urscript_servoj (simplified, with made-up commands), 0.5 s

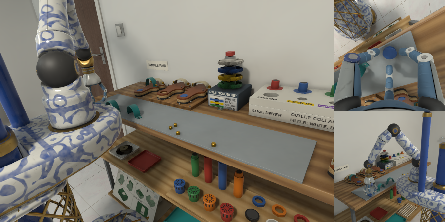R joints -54 33 -1 114 1 33 22, 313 335 40, 0 0 -100, 86 50 0, 50, tips 0 -33 147, 28 17 147, -29 17 147. Torso joints 541. Base. Camera -159 -640 370, 66 64 -40, 66 -74 -10
servoj([-0.9468, 0.5758, -0.0251, 1.9923, 0.0180, 0.5745, 0.3841])
rq_move(165)
set_thumb([0.000, -0.033, 0.147])
set_index([0.028, 0.017, 0.147])
set_middle([-0.029, 0.017, 0.147])
set_torso([0.541])
set_base([0.000, 0.000, 0.0000])

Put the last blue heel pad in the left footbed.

servoj([-0.9428, 0.6004, -0.0210, 1.9916, 0.0205, 0.5480, 0.3803])
rq_move(166)
set_index([0.029, 0.017, 0.147])
set_base([0.000, 0.000, 0.0001])
